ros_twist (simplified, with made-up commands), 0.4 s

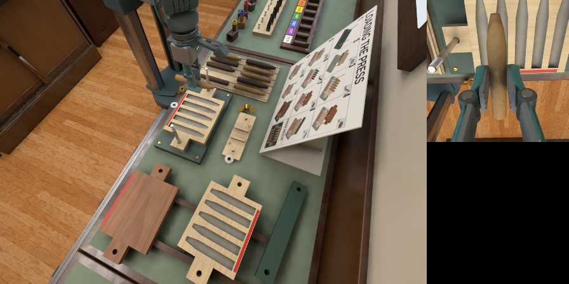R 610 -402 164, 1 1 -100, 23 -97 -1, 18. Base. Camera 918 -696 580, -30 34 -89, 81 59 -4

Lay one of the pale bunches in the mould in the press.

twist: {linear: {x: 0.046, y: -0.159, z: -0.125}, angular: {x: 0.00, y: 0.00, z: 0.00}}
gripper: {position: 0.016}
cmd_vel: {linear: {x: 0.000, y: 0.000}, angular: {z: 0.000}}
